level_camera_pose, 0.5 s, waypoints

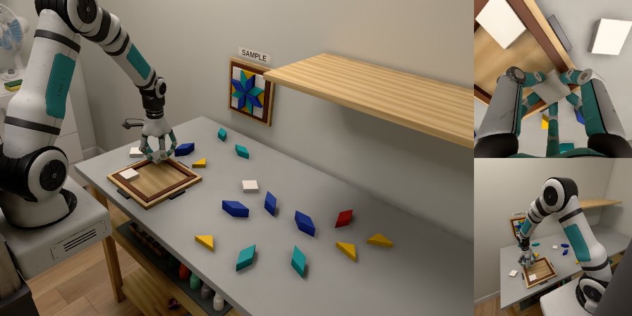R -256 666 1094, 0 100 1, 68 0 73, 51, tips 0 -35 147, 31 -10 147, 19 27 147, -19 27 147, -31 -10 146. Base. Camera 722, 2 52 85, 100 -4 0
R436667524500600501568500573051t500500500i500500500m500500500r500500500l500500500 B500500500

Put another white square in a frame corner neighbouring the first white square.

R436668523500600501568500573036t500505498i496501499m498496499r502495499l505502499
